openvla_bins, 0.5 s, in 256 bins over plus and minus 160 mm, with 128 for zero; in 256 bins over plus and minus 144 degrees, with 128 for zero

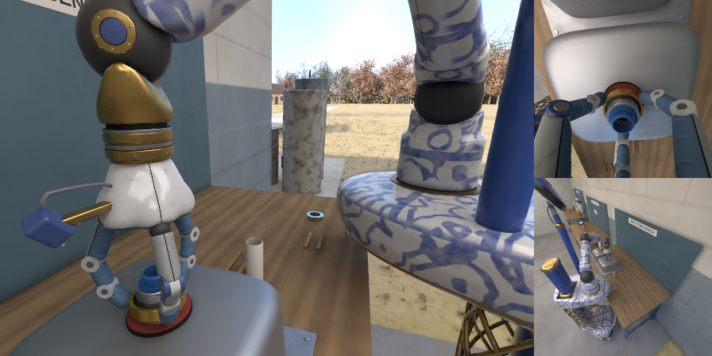R -120 125 306, 0 97 26, -60 -21 78, 52, tips 0 -34 146, 31 16 146, -29 18 146. Base. Camera 349, 0 -96 -27

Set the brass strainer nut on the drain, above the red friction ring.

128 129 129 128 160 137 98 128 116 131 146 135 134 112 138 134 128 128 128
